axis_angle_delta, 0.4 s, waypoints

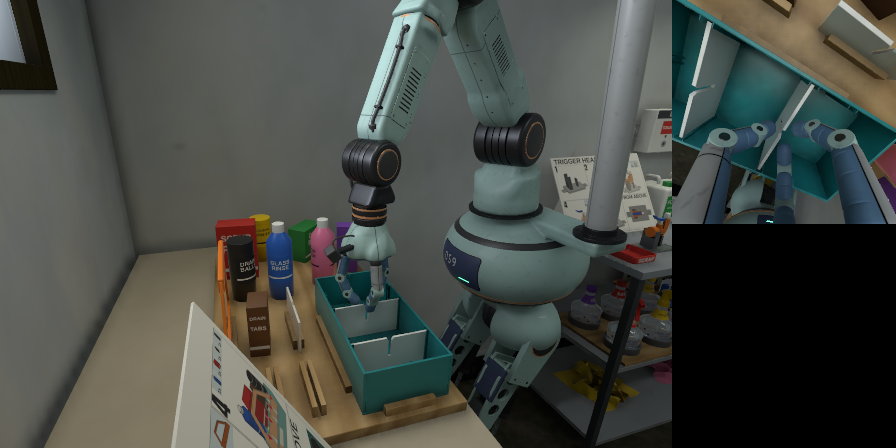R 392 164 96, 2 3 -100, -2 -100 -3, 22, tips 0 -19 147, 16 10 147, -17 10 146. Base. Camera 616 726 455, -27 -90 -33, -96 29 0

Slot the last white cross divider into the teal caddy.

position: 0.2 -0.1 1.4; rotation: -0.07 0.02 1.00 12.3; gripper: 2.3; thumb: 0.0 0.0 0.0; index: 0.0 0.0 0.0; middle: 0.0 0.0 0.0
base: 0.0 0.0 0.0
